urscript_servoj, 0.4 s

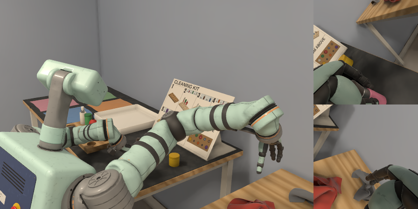R joints 125 13 84 102 -17 -139 -28, 527 -440 1032, 0 0 -100, 100 0 0, 81, tips 13 -10 103, 18 89 104, 3 90 105. L joints 75 44 -44 135 91 -124 106, 460 47 844, 0 0 -100, -91 42 0, 15, tips 12 -24 104, 18 -50 106, 3 -53 105. Torso joints 107. Base. Camera -238 -751 1461, 68 66 -32, 70 -72 0
servoj([2.1783, 0.2255, 1.4596, 1.7831, -0.2973, -2.4192, -0.4889]) # right
rq_move(0) # right
set_thumb([0.013, -0.010, 0.103]) # right
set_index([0.018, 0.089, 0.104]) # right
set_middle([0.003, 0.090, 0.105]) # right
servoj([1.3153, 0.7665, -0.7692, 2.3480, 1.5926, -2.1682, 1.8478]) # left
rq_move(209) # left
set_thumb([0.012, -0.024, 0.104]) # left
set_index([0.018, -0.050, 0.106]) # left
set_middle([0.003, -0.053, 0.105]) # left
set_torso([0.107])
set_base([0.000, 0.000, 0.0000])

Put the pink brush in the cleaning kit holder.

servoj([1.3724, 0.7865, -0.7613, 2.3454, 1.6607, -2.1764, 1.8753]) # left
rq_move(255) # left
set_thumb([0.014, -0.036, 0.101]) # left
set_index([0.017, -0.042, 0.103]) # left
set_middle([0.003, -0.049, 0.104]) # left
